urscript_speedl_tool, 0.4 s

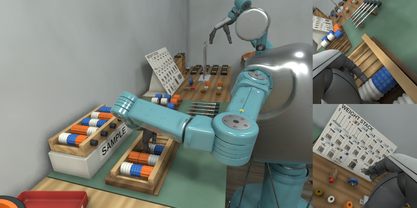R 371 130 1247, 0 100 0, -80 0 60, 96, tips 15 -12 123, 21 106 124, 4 106 125. L -47 405 606, 0 100 0, -33 0 -94, 28, tips 15 -18 124, 15 -77 126, 7 -44 70. Base. Camera 447, -3 37 93, 100 7 0

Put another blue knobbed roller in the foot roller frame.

speedl(in_tool([0.000, 0.000, 0.000, 0.00, 0.00, 0.00]), a=5) # right
rq_move(0) # right
set_thumb([0.000, 0.000, 0.000]) # right
set_index([0.000, 0.000, 0.000]) # right
set_middle([0.000, 0.000, 0.000]) # right
speedl(in_tool([-0.005, -0.055, -0.085, 0.00, 0.00, 0.00]), a=5) # left
rq_move(181) # left
set_thumb([0.000, 0.000, 0.000]) # left
set_index([0.000, 0.000, 0.000]) # left
set_middle([0.000, 0.002, 0.002]) # left
set_base([0.000, 0.000, 0.000])
